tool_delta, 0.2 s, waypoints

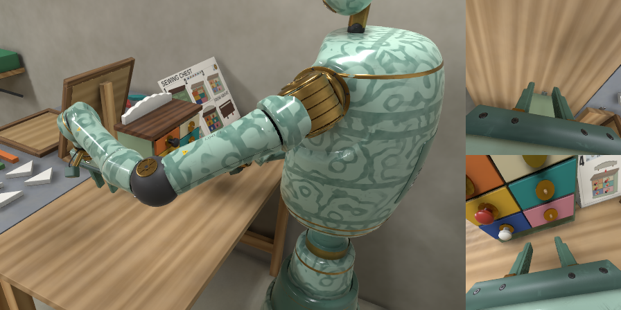R -48 644 1057, -77 52 37, 47 8 88, 45. L -303 572 822, 12 97 23, -90 0 45, 35. Base. Camera 716, 2 49 87, 100 -5 0

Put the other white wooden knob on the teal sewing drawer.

R504550493498481503500 L500500500500500500500 B500500500
